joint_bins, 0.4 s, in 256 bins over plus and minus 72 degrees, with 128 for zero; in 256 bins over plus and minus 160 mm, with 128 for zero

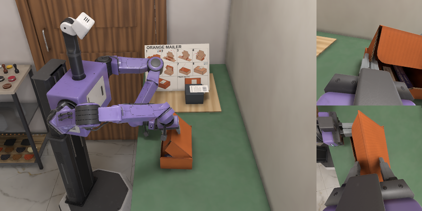R joints 131 27 45 95 -18 -56 -52, 535 -57 968, 6 44 -90, 97 17 16, 57. L joints 90 23 59 122 -130 -136 172, 506 73 904, 98 16 -13, 16 -99 1, 6. Torso joints 687. Base. Camera 804 -1181 2000, -23 77 -60, 96 26 -3

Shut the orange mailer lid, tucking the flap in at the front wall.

128 128 128 129 127 129 128 138 128 128 128 128 128 128 128 0 128 128 128 128
